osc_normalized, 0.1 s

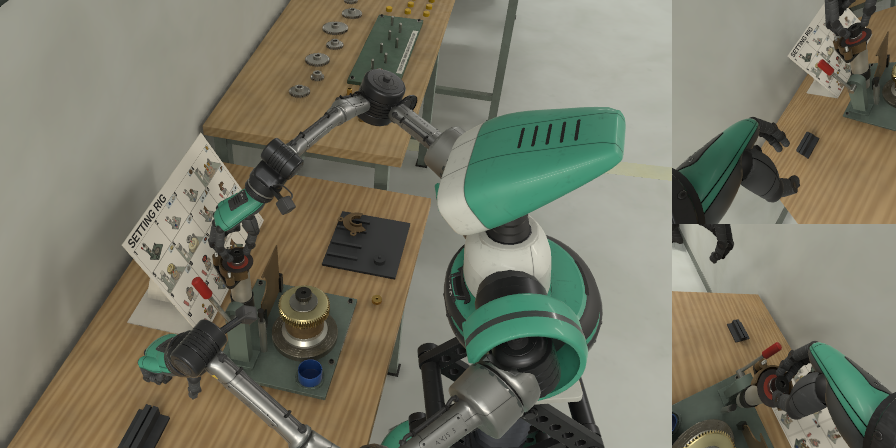R 538 -107 311, -1 1 -100, 96 29 -1, 20, tips 15 30 124, 24 65 125, 6 65 125, -10 40 59, -21 40 53. L 600 203 312, 0 1 -100, -71 70 0, 45, tips 15 -17 124, 23 -77 125, 6 -77 125, -10 -40 66, -21 -39 60. Base. Camera 351 922 1321, 0 -74 -67, -100 0 1

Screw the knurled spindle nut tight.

[0.002, -0.002, -0.001, 0.004, -0.002, -0.346, 0.90, 0.000, 0.000, 0.000, 0.000, 0.000, 0.000, 0.000, 0.000, 0.000, 0.000, 0.000, 0.000, 0.000, 0.000, 0.000, 0.000, 0.000, 0.000, 0.000, 0.000, 0.000, 0.05, 0.000, 0.000, 0.000, 0.000, 0.000, 0.000, 0.000, 0.000, 0.000, 0.000, 0.000, 0.000, 0.000, 0.000, 0.000, 0.000, 0.000, 0.000]
